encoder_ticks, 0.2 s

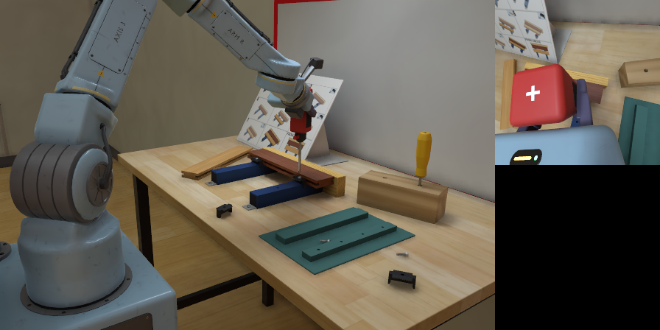R joints -43 36 -45 110 -46 -39 -106, 670 151 221, 77 31 -56, 37 -93 -1, 41. Torso joints 517. Base. Camera -52 -665 431, 52 80 -31, 84 -55 0
1554,2458,1536,3302,1526,1602,843,41,517,0,0,2048

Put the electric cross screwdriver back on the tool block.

1555,2455,1537,3301,1521,1604,846,32,517,0,0,2048
